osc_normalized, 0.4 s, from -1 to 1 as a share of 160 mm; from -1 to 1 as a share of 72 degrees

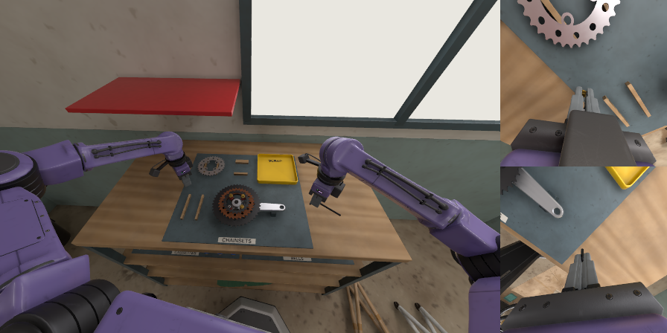R 470 -129 124, 0 0 -100, 89 -45 0, 4. L 509 381 40, 0 0 -100, -64 -77 0, 8. Base. Head 13 46. Camera 129 18 598, 68 15 -72, 22 -98 0

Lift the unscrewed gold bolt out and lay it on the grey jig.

[0.000, 0.000, 0.000, 0.000, 0.000, 0.000, 1.00, 0.001, 0.004, -0.044, 0.000, 0.000, 0.000, 1.00, 0.000, 0.000, 0.000, 0.000, 0.000]
